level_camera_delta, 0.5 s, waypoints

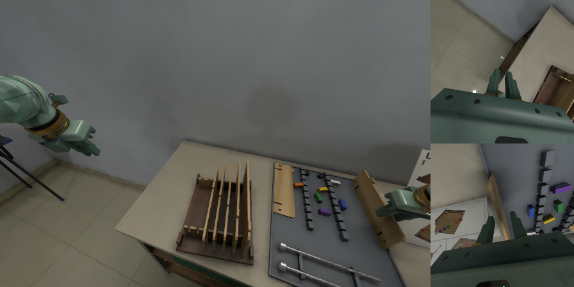R 546 470 223, 7 98 20, -95 0 30, 34. L -377 306 338, 0 94 34, 100 -2 5, 14. Base. Head 0 39. Camera 1340, 0 63 78, 100 0 0

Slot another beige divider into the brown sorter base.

R500500500500500500472 L499501500500500499500 B500500500
